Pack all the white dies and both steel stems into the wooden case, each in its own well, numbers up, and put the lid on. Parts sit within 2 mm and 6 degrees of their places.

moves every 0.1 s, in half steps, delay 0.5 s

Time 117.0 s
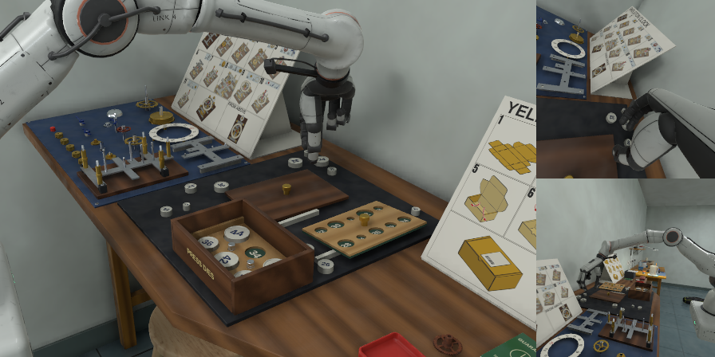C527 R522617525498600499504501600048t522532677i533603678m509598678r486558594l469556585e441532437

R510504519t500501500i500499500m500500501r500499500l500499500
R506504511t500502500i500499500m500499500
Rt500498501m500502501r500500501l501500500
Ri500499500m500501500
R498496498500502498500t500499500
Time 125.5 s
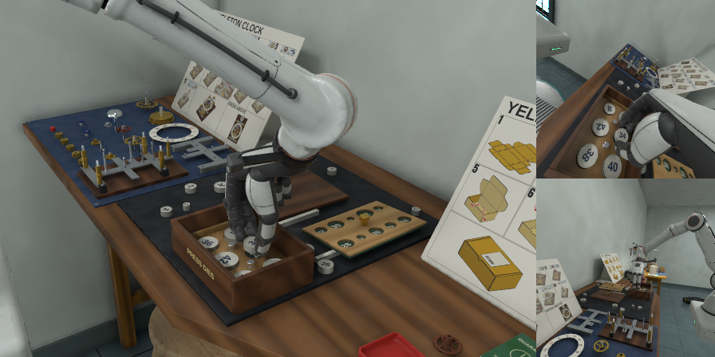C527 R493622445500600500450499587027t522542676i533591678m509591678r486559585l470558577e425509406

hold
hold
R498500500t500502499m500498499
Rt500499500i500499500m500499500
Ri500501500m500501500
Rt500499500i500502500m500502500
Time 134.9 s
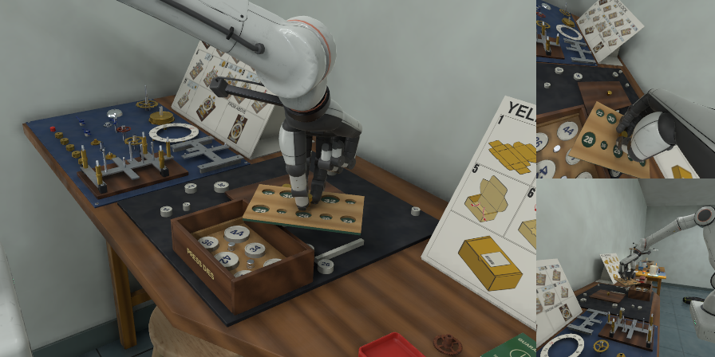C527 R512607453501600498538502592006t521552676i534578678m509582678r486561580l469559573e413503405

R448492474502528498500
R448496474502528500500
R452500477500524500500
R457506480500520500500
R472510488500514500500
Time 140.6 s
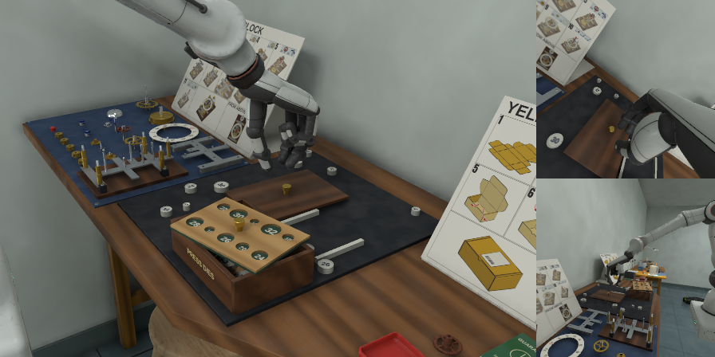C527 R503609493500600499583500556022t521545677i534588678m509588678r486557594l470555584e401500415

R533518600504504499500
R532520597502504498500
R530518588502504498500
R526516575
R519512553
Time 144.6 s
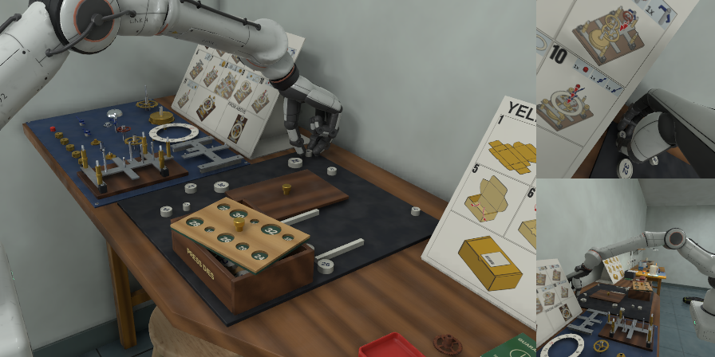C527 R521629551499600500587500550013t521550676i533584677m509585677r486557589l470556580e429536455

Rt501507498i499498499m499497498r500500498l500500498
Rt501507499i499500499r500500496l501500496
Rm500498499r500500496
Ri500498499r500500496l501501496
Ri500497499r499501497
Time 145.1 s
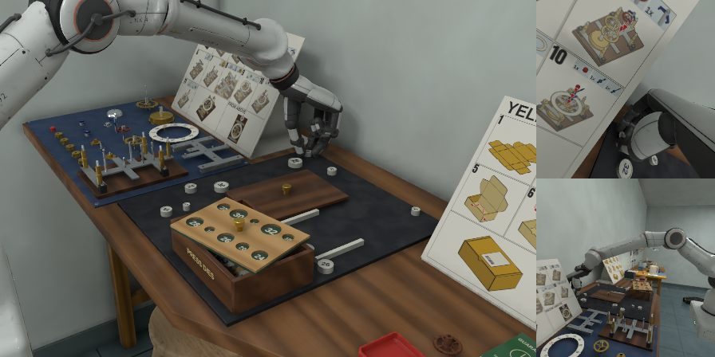C527 R521629551500600500587500550010t521549677i534580679m509581679r486557594l470555585e429536455

hold
R499488494r499501498l500501499
R497470487
R495456466500506500500
R490454434500512500500
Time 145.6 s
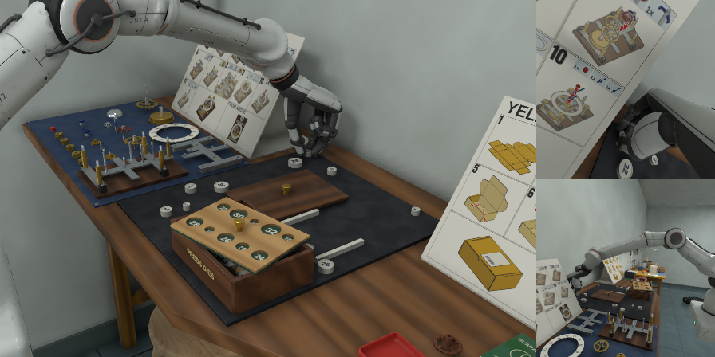C527 R521629551500600500587500550009t522551677i534582678m509581678r486557589l470556580e429536455

R488462407500518500500
R486470397500520500500
R485480392500522502500t500505498i499497499r500501499l501500499
R485484390498524502500t500506498r500501498
R485488392498524502500l500500498
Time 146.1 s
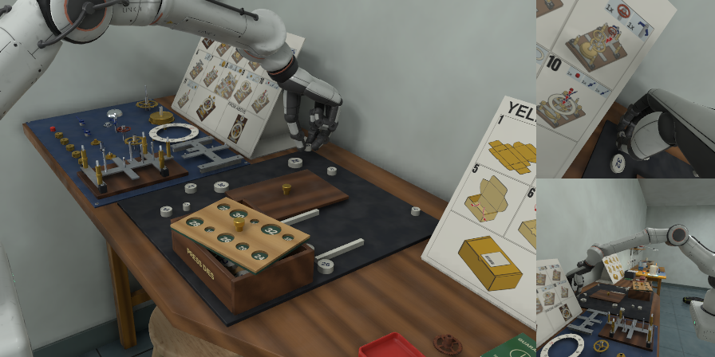C527 R520622546500600500588500547009t522551677i534581678m509581678r486558587l470557578e427532452

R485488390498524502500r500501498
R485488390498526502500m500497499
R487486393498526502500
R485486390495526503500
R485488390495526503500
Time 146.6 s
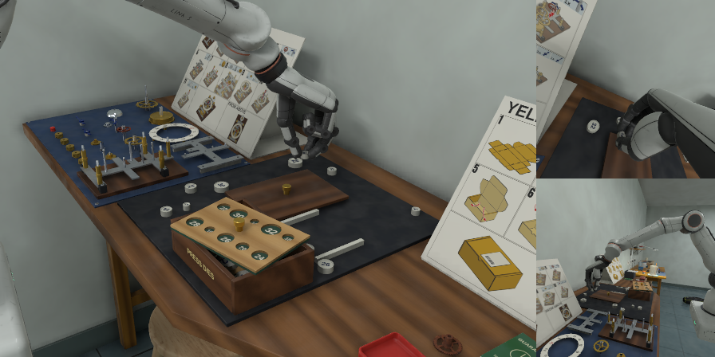C527 R517616518500600502596499528009t521551677i534581678m509581678r486558586l470557577e418514437

R485488390498526502500
R485488392498526502500
R485488390498526502500
R485488390498524502500
R485488390498524502500
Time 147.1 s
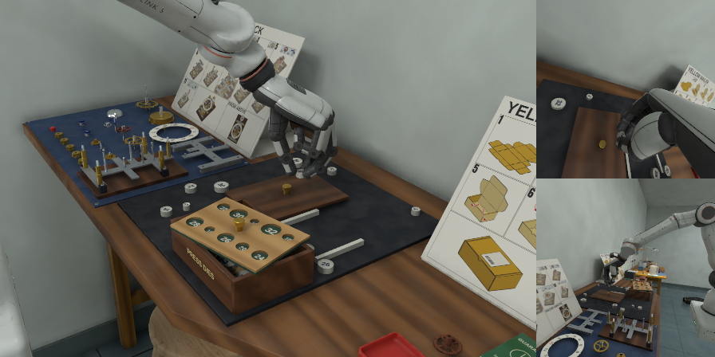C527 R513613489500600501600500504009t521551677i534581678m509581678r486559584l469557576e409504424

R485488390496524501500
R487490401496520501500
R490492418498516502500
R491496437498512500500
R495500460
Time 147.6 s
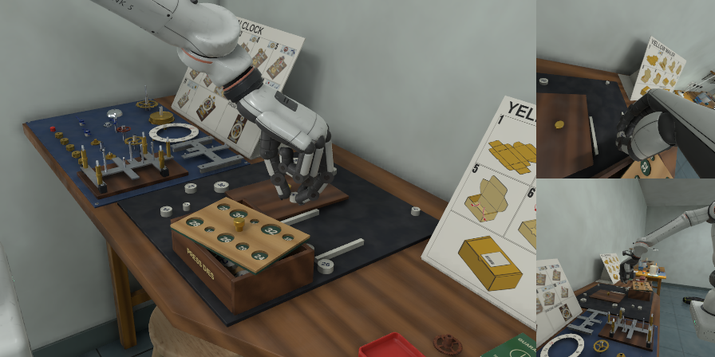C527 R509610460500600502598501481009t521551677i534581678m509581678r486559584l469557576e398499412

R497502479498504502500
R500500492498502502500
hold
hold
hold
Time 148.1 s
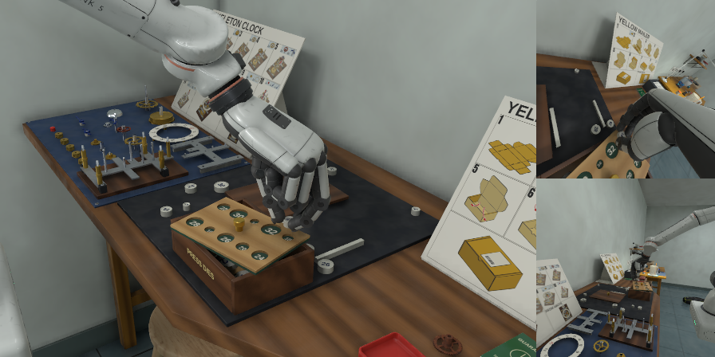C527 R506608437500600502594500466009t521551677i534581678m509581678r486559584l469557576e390497404

hold
hold
hold
hold
R498500500
hold
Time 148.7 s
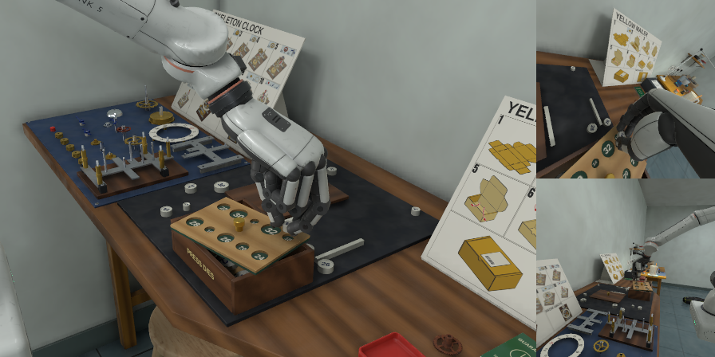C527 R505608436500600501594501465009t521551677i534581678m509581678r486559584l469557576e389497404

hold
hold
R500506498
R500514498
R498516498
R498510498
R498504498
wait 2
R498500500t499504499m500498499
Rt500501500i500499500m500499500
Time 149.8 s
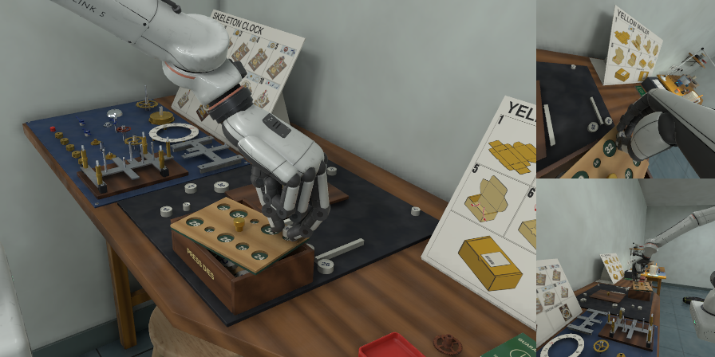C527 R506611436499600500594501466009t521551677i534581678m509581678r486559584l469557576e391497404

Rt500499500i500501500m500501500
Rt500499500i500502500m500502500
Rt500498500i500503500m500503500
Rt500498500i500503500m500503500
R500500498t500496500i500504500m500504500
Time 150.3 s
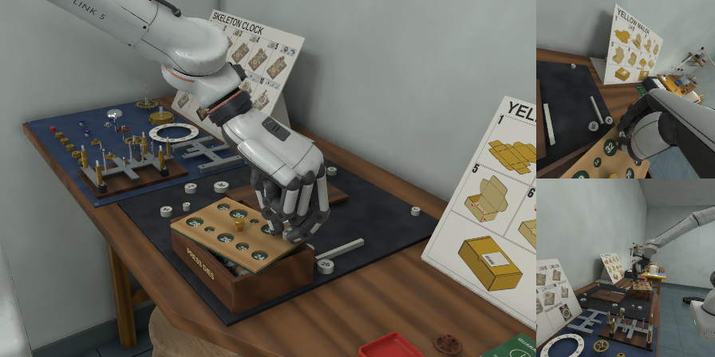C527 R505612436500600501594500465009t521551677i534581678m509581678r486559584l469557576e391497405

Ri500504500
Rm500501500
hold
Rt501498499
hold
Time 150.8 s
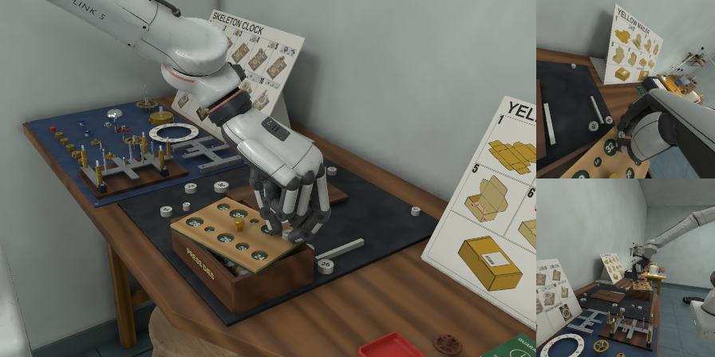C527 R505612436500600501594501466014t521548677i534584678m509584678r486559584l469557576e391497405

R500496500t500497500i500504500m500504500r500499502l500499502
R504484501t500495500i500508500m500509500r500500503
R514474503498500500500t500496501i500506500m500507500r500501505l500500504
R539474511496500501500i500502500m500503500r500501505l500501504
R564486518493500505500i500499500r500500503
R567516519491500504500r500499502l501500502
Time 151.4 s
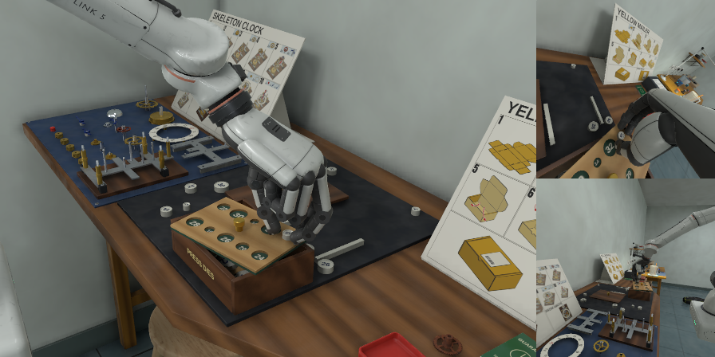C527 R506612436500600501594501466021t522545676i534587678m509586678r486559584l469557576e391497405

R554540514491500502500i500499500r500499502
R531546507494500501500l501499501
R512542503r500499502l500499501
R500528500l500499501
R498518500l501499501
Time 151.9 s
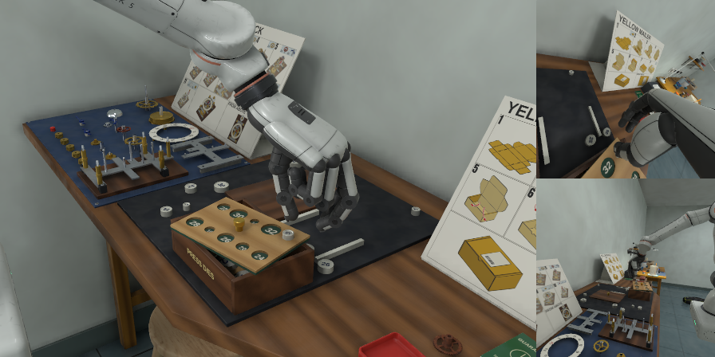C527 R516607438497600497594501465032t521540677i534593678m509593678r486559590l469557582e397498407

Rl501499501
R498500498l501500501
hold
hold
hold
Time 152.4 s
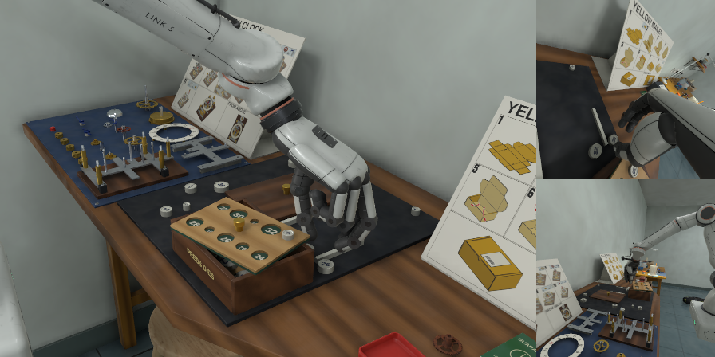C527 R522618440496600493594501465031t521540677i534592678m509593678r486558593l469556583e410502413

R497512497
R497526495
R497532493
R497530495
R498526498500500498500
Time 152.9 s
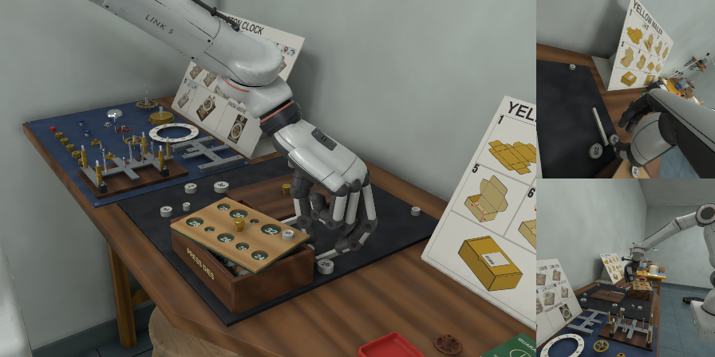C527 R522619440497600493594501465031t521540677i534592678m509593678r486558593l470556584e410503413

R498522498t500504500i500498500m500497500
R498512498t500503499i499500500m500499500
R498506500t500506498i499498499m500498499r500500497l500500498
R498502500t499500500i500501500m499500500r500499500l500500501
Rt500503500i500499500m500498500r500500499l500500499
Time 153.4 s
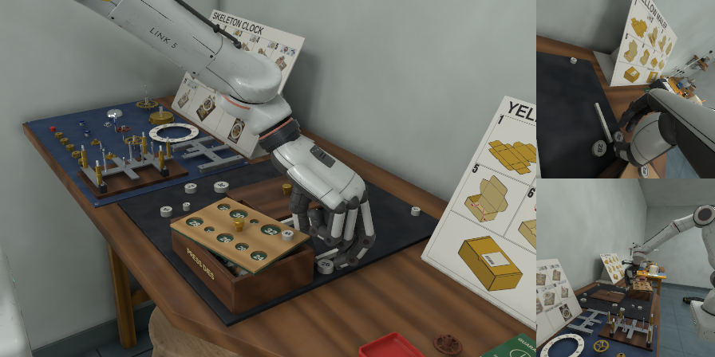C527 R521626439496600493594501465031t522540677i534592678m509593678r486558593l470556584e412504414

Rt500503500i500499500m500498500r500501497l500501497
Rt500500501i500500501r500500501l500500501
Rt500503500i500497500m500496500
Ri500496500m500496500
Rt500505500i500495500m500496500l501500500
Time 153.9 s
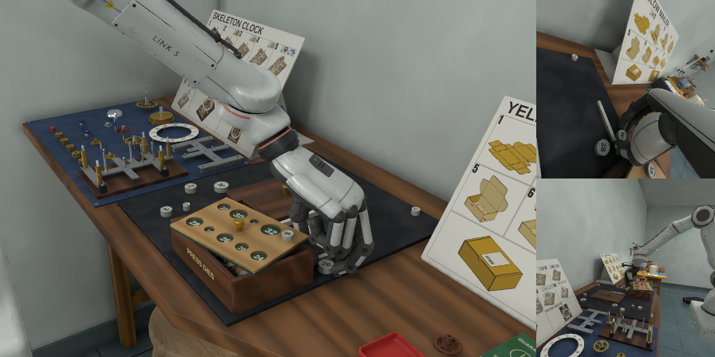C527 R522629439497600493594500465025t521544676i533591677m509591678r486557592l470555584e414504415

Rt499500500i500501500m500499500
Rt500504498i500500499m500499499r500500499l501500498
Rt500505498i500499499m500498499r500500496l500500496
Rl501500496
Ri500498500m500497499r500500496l501501496
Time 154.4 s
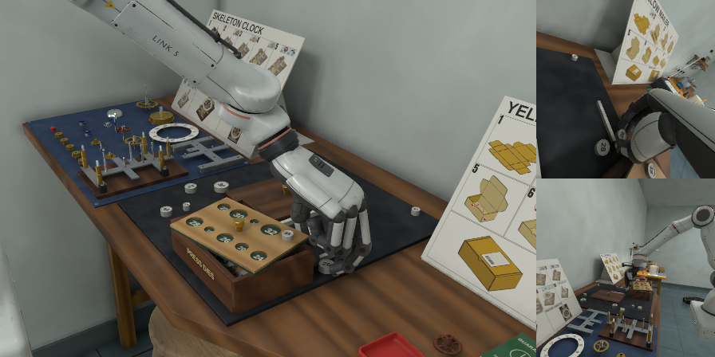C527 R522629439497600493594500465020t522547677i533588678m509587678r486557593l469555585e414504415

Rr500500496l501501496
Rr500501496
R498496498l500501497
R498482498r499502498
R498462500
R500434500500502500500
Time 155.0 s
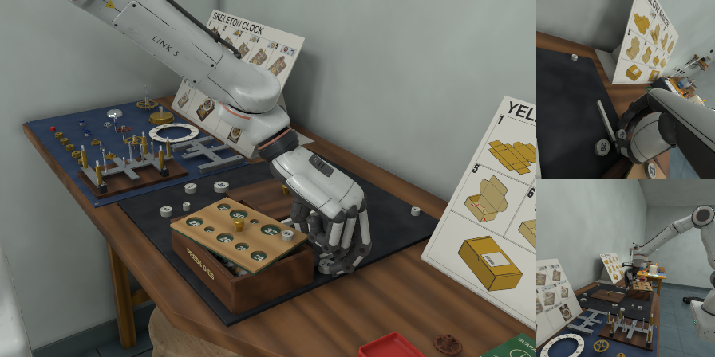C527 R522629439497600493594500465019t522547676i534588678m509587678r486557589l470556580e414504415

R498412500500506500500
R488404497500508500500
R474406496500508502500
R446430494500508502500
R420458492500508502500
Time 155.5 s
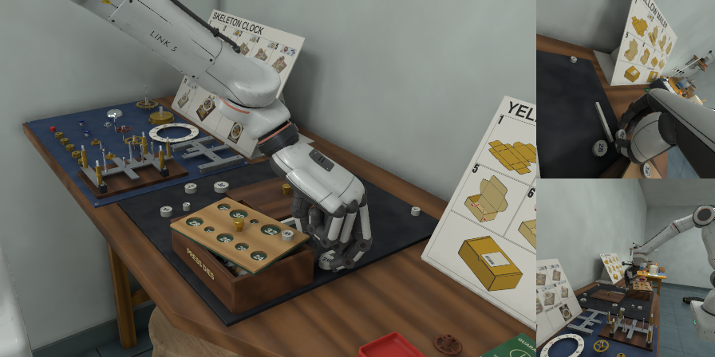C527 R522626439497600493594500465019t522547676i534588678m509587678r486558585l470557576e412504414

R404484491500510502500
R398502488500510502500
R400516488500508502500
R404520489500508502500
R422524491499506504500
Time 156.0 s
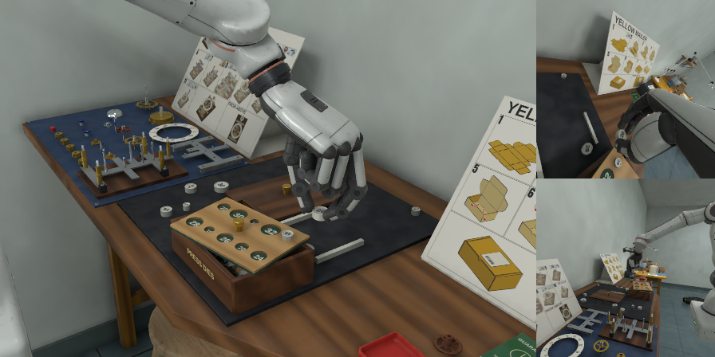C527 R516603438497600493591500459019t522547676i534588678m509587678r486559585l470557576e400499409

R444526494499504504500
R468524497
R486518499
R496510499
R498502498500502502500
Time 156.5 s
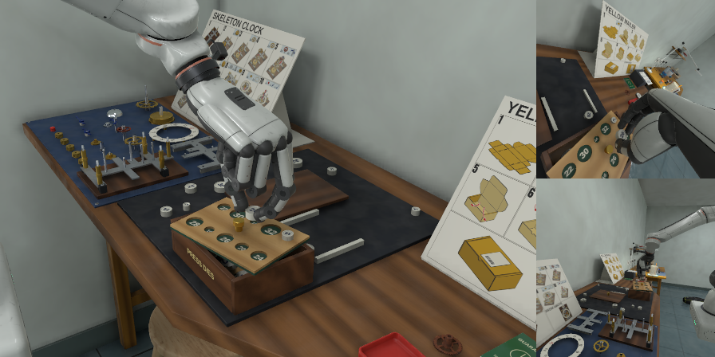C527 R490603436497600493588499452019t522547676i534588678m509587678r486559585l470557576e381496401

hold
hold
hold
R498508498
R497514497500502500500
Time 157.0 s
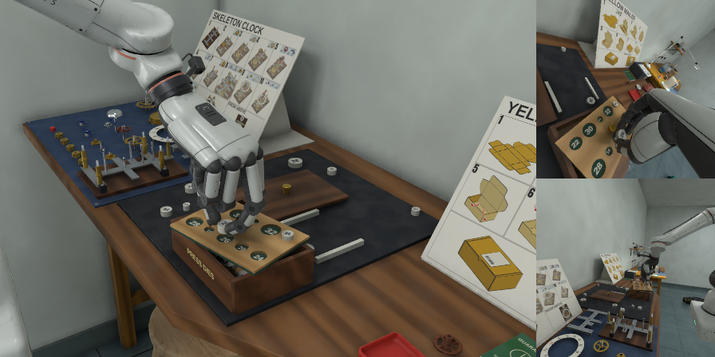C527 R481608435496600493587500450019t522547676i534588678m509587678r486559585l470557576e378496399

R497514497
R500508498
R500504498
hold
R500500500
hold
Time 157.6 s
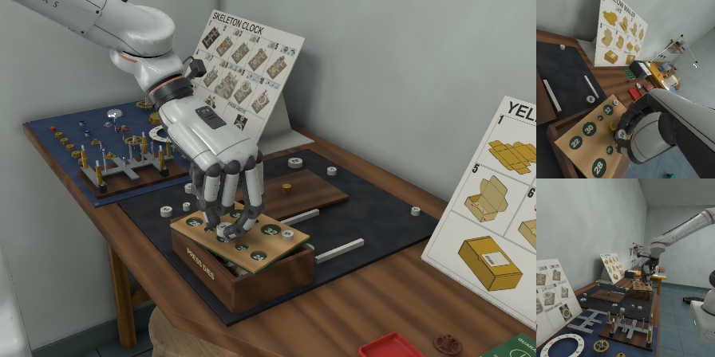C527 R481610435495600493586501449019t522547676i534588678m509587678r486559585l470557576e379496399

hold
hold
Rt501502500m500499500
Rt501500500i500499500m500499500
R498500498t500499500i500501500m500501500
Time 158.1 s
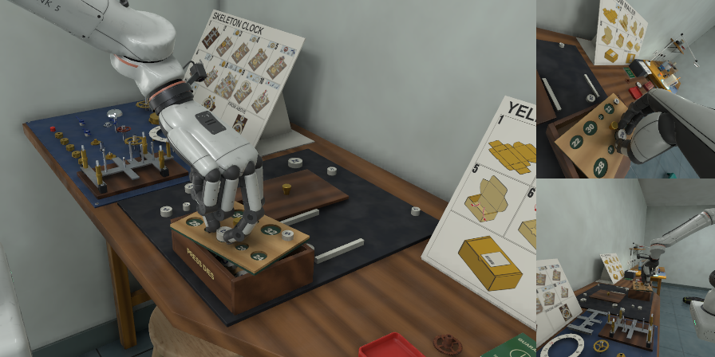C527 R481611435495600493586500449019t522547676i534588678m509587678r486559585l470557576e380496400

Rt499498500i500502500m500502500
Ri500503500m500503500
hold
Rt500498500i500501500r500500503l500499502
Rt500498500m500501500r500498504l500498506
Rt500498500r500497505
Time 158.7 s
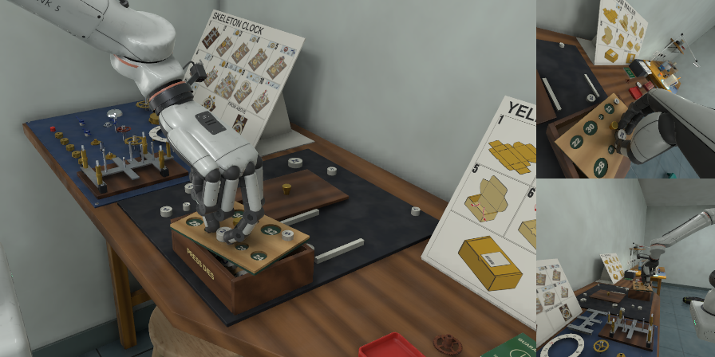C527 R481611435495600493586500449021t522546677i534588678m509587678r486559585l470557576e380496400

R500498500r500498504l501499505
R502488500r500500503
R505472503r500501502l501500502
R524466511502504500500r500501502
R553474528502512498500r500501502
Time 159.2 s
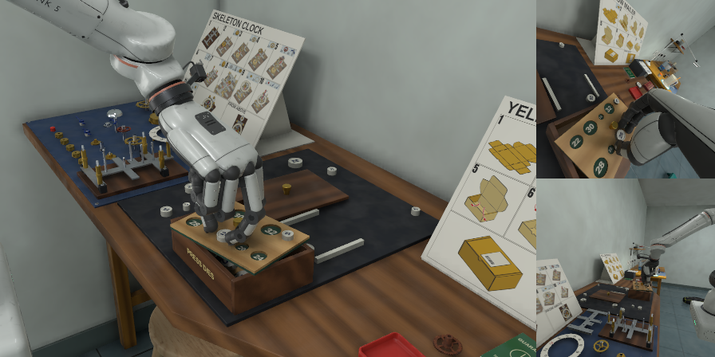C527 R481611435495600493586500449026t521543677i534591678m509590678r486557588l469556580e380496400

R577488542505518497500
R588502548505520497500
R587514544505518495500
R586520546506518493500
R575522539506516493500
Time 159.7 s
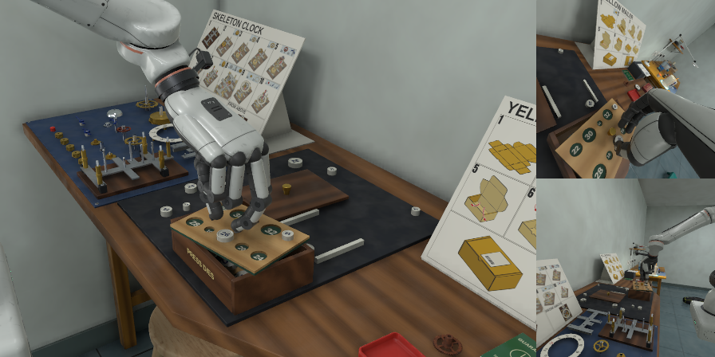C527 R485606437495600494585501447027t521543677i534591678m509591678r486557592l470555584e380496400

R557524529503512495500
R535522518503506497500
R515518507503502497500
R504510501
R498504498500500498500
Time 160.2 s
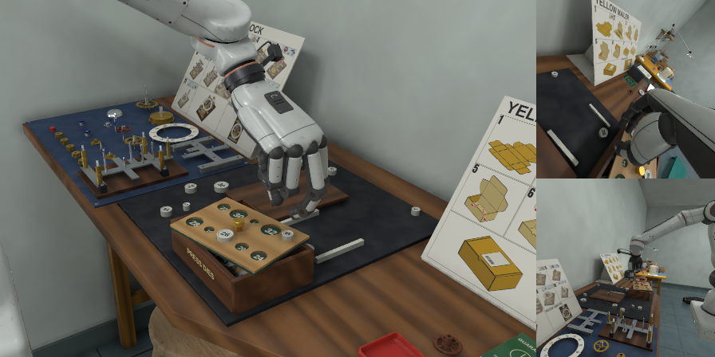C527 R506608449497600498575501434027t521543677i534591678m509591678r486557593l470555584e402500415

hold
hold
hold
Rt500498500i500503501m500499499
Rt500486503i499517504m499489492
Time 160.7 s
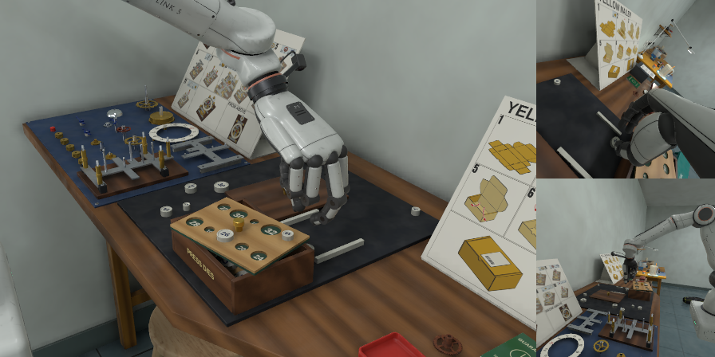C527 R516613454499600500571501429027t521543677i534591678m509591678r486557593l470555584e412505421

Rt499466503i497537503m498474467
Rt500456501i493543500m499475446
Rt501458496i489538494m501487445
Rt501473495m501496467
Rm501498487
Rm500500493
hold
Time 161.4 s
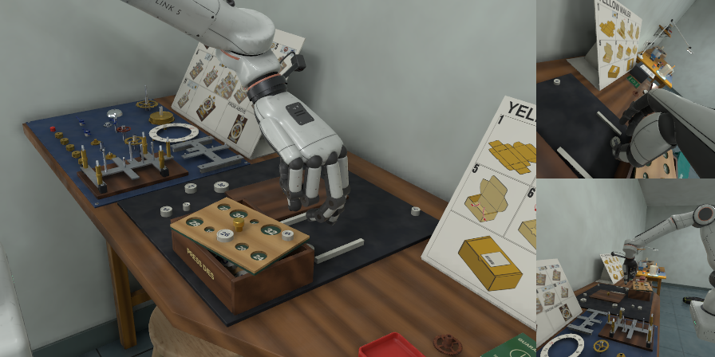C527 R515613454500600500570501429044t521527679i533610682m508576665r486557593l470555584e411505421

R502494500t500505502i500498500m500501497
R509490504t500511502i500492500
R517486508502500498500t499512501i499493499
R522488511t499511500i499495498
R531492515502500498500t500507500i500494499
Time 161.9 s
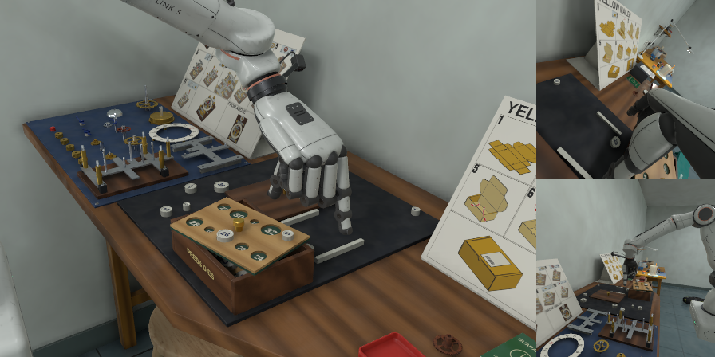C527 R515613454500600500570501429096t522484675i522642678m509561609r486557593l470555584e411505421

R542500522503500497500i500489500
R549502527503500495500t500503498i500488500
R549506527503500495500t500509499i500488500
R550508525505500495500t500511500i500488500
R551508528505500495500t500512500i500488500
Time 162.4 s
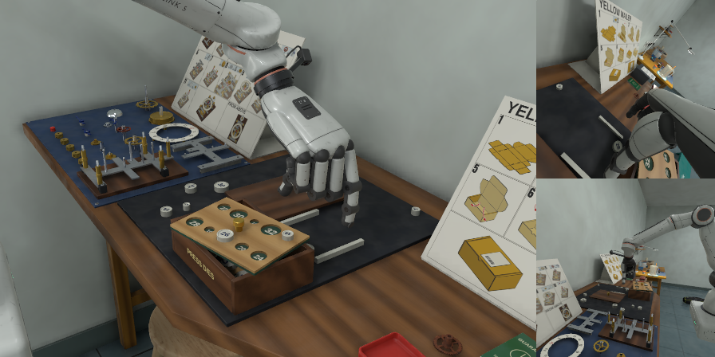C527 R518611455500600501570501429081t521494677i521632679m509562606r486557593l470555584e413506422

R551508528505500495500t500512500i500488500
R549510527505500495500t500511500i500488500
R549512527506500493500t500511500i500488500
R551512528506500493500t500510500i500488500
R551510528506500493500t500510500i500487500
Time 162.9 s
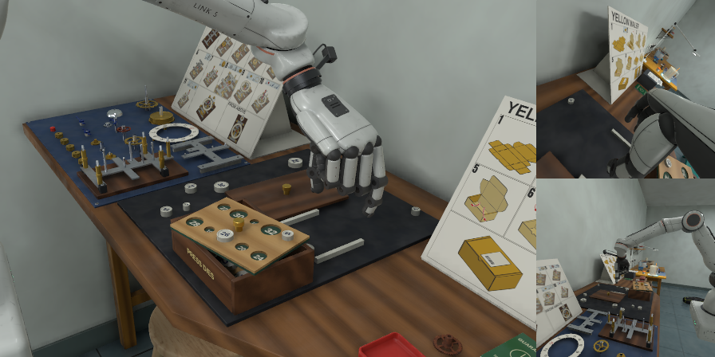C527 R532613463503600504570501429059t521508676i521615678m509562606r486557593l470555584e423512427

R551510528506500493500t500511500i500494500
R548510525t500511500i500495500
R546510523505498495500t500511500
R540510521
R533508518503500495500t500503499i500495498m500500499r500500499
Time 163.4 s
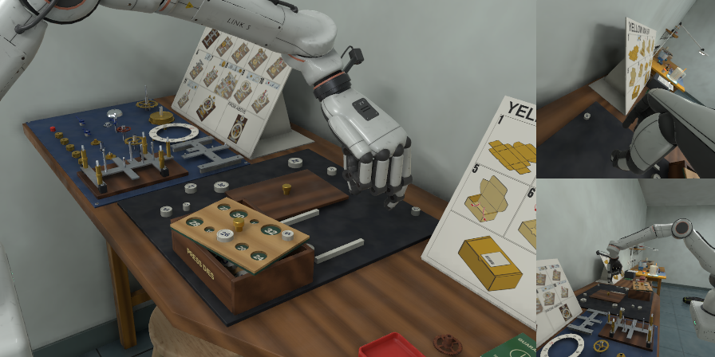C527 R547616471506599508570501429032t521526677i522596678m509562605r486557593l470555584e433522433

R526506514t500501500i500499500m500500501r500500501
R520504511503500497500m500500501
R515504507t500505499i500496499m500500499r500500499l500500499
R509504504t500502500i500501500m500500499r499500500l500500501
R506502501t500502500i500499500l500500501
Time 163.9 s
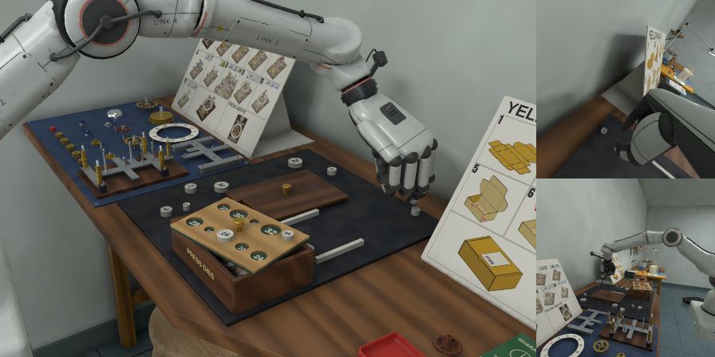C527 R561619479509599511571501429012t521542677i522587679m509562605r486557593l470555584e441534438

Rt500505499i500496499m500500498r500500498l500501498
Rt500501500i500502500m500500501r501500500l501500500
Rm500500501
Rr500500501
hold
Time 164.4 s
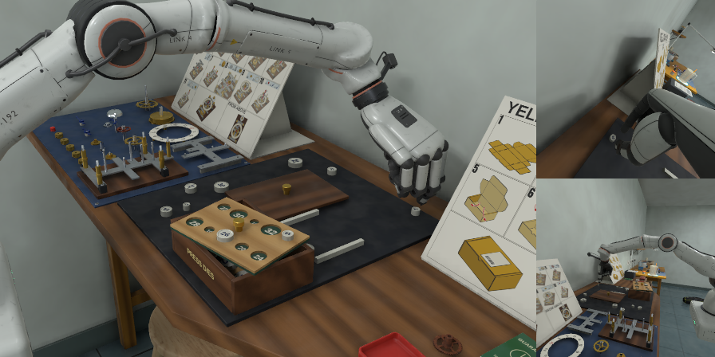C527 R566621482511599512571501429007t522545676i522583678m509562605r486557593l470555584e445541440

hold
R507514508i500501500
R515530516
R512536513i499501500
R503524505t500502500i500499500
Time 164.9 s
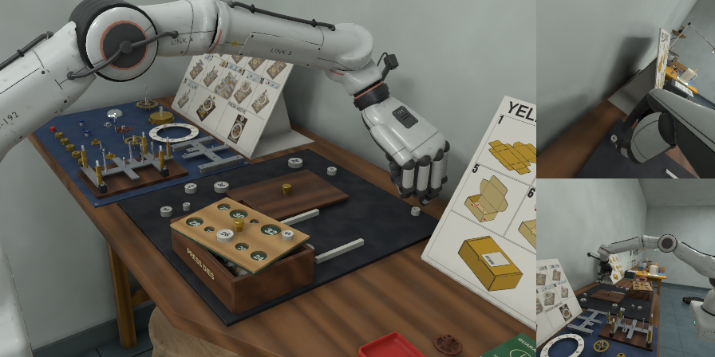C527 R567622482512599513571501429007t522546676i522586678m509562606r486557594l470555585e445541440

R498510498i500498500m500500499r500500499l500500499
R497504497t500501500i500499500m499500500r499500500l500501500
R498502498t500502500i500498500m500500499
Rt500503499i500497499m500500496r500501497l500501497
Rt500501500i500499500m500500501r501500500l500499500
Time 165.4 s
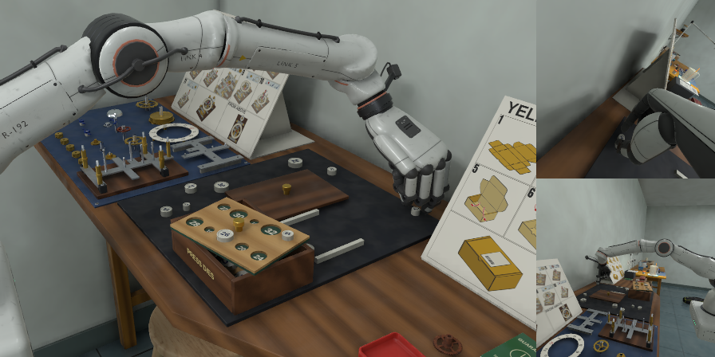C527 R569628484511599512571501429007t521546676i522587678m509562606r486557594l470555585e448547442

Rt500503499i500497499m500500498r500500498l501500498
Rt500502500i500498500m500500497r500500497l501500498
Rl501501496
Rm500500496r500501496
Rt500503499i500498499m500500497l500501498
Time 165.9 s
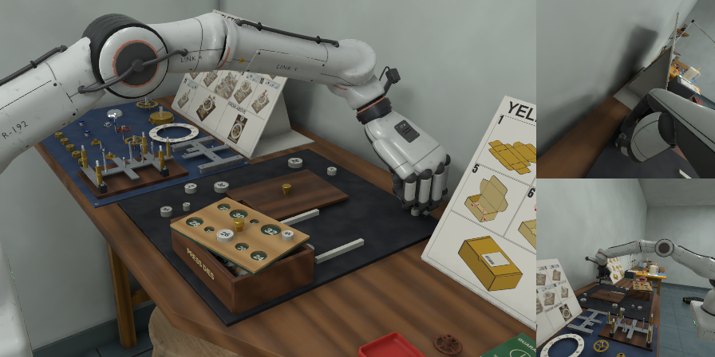C527 R569629484512599513571501429003t522549676i523584677m509562603r486558592l469556583e448548442

Rm500500497r500501498
Rl500500499
R498494498i500498500
R495480497500496500500
R487464493500490500500
